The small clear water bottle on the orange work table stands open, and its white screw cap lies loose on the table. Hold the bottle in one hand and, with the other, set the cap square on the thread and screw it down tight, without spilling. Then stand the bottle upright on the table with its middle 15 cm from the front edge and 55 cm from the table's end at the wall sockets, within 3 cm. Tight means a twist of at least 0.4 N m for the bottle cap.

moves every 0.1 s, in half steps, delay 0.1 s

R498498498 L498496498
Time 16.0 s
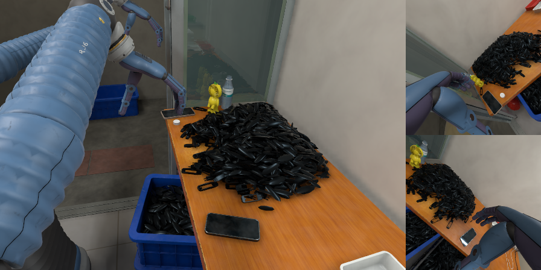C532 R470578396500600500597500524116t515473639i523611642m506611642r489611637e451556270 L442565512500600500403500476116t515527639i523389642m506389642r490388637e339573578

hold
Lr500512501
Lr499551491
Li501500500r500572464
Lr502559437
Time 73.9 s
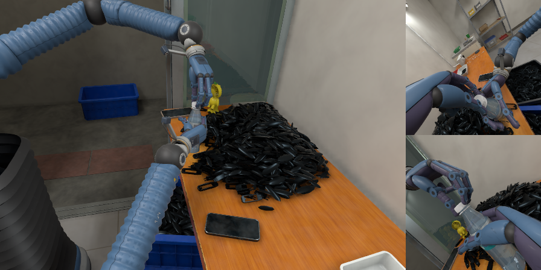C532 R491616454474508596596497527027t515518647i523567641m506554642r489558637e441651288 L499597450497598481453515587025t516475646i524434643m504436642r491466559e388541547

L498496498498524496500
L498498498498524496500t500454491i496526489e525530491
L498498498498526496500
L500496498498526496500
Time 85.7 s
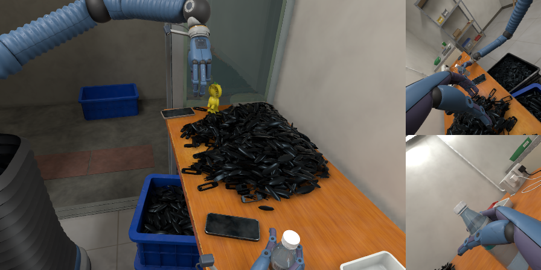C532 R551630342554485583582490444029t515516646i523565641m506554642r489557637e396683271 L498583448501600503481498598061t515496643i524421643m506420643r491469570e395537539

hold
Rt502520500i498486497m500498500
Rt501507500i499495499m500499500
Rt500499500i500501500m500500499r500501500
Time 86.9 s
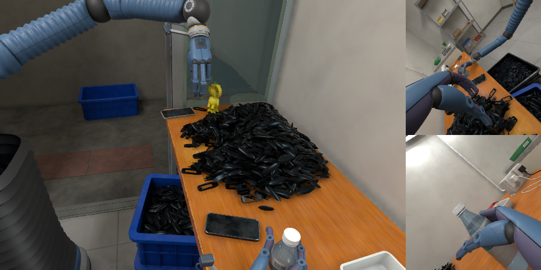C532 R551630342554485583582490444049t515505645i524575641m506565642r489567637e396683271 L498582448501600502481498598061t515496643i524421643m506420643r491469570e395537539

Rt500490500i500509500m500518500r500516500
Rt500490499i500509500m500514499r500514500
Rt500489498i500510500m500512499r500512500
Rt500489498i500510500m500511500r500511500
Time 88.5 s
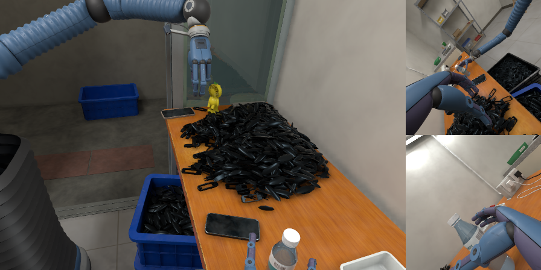C532 R546628332554485583582490444114t516477640i523606642m506606642r489607638e390680261 L498582448501600502481498598061t515496643i524421643m506420643r491469570e395537539

R466440438
R471430453
R475432465
R479440472e496464461
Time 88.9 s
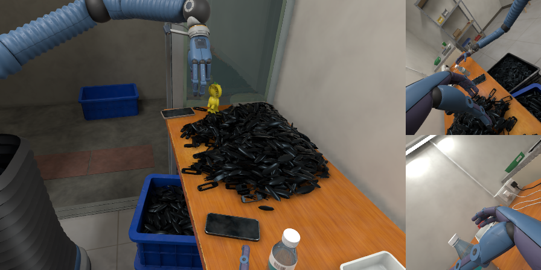C532 R540619320554485583582490444114t516477640i523606642m506606642r489607638e384671247 L498582448501600502481498598061t515496643i524421643m506420643r491469570e395537539

R484454480e497470470
R488466485e500478480
R493480493e501490492
Re502498498
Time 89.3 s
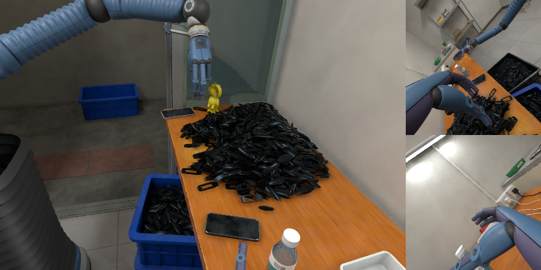C532 R536608314554485583582490444114t516477640i523606642m506606642r489607638e383665240 L498582448501600502481498598061t515496643i524421643m506420643r491469570e395537539

R498494502
hold
hold
hold
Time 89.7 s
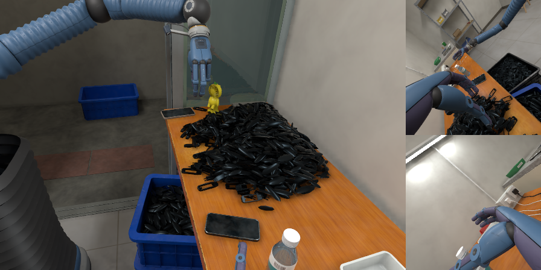C532 R535607313554485583582490444114t516477640i523606642m506606642r489607638e383664240 L498582448501600502481498598061t515496643i524421643m506420643r491469570e395537539

hold
hold
R498494502
hold
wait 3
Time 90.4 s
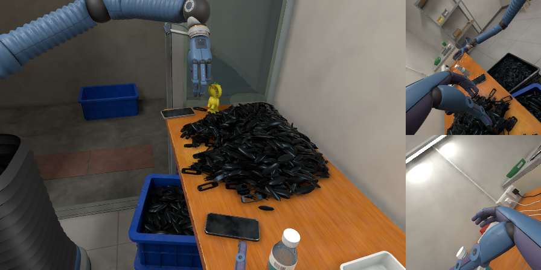C532 R535607313554485583582490444114t516477640i523606642m506606642r489607638e383664240 L498582448501600503481498598061t515496643i524421643m506420643r491469570e395537539

hold
hold
hold
hold
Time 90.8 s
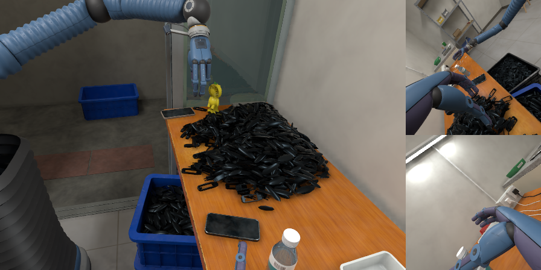C532 R535607313554485583582490444114t516477640i523606642m506606642r489607638e383664240 L498582448501600503481498598061t515496643i524421643m506420643r491469570e395537539

hold
hold
hold
hold
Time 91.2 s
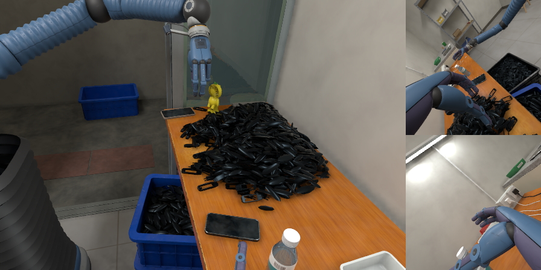C532 R535607313554485583582490444114t516477640i523606642m506606642r489607638e383664240 L498582448501600503481498598061t515496643i524421643m506420643r491469570e395537539

done
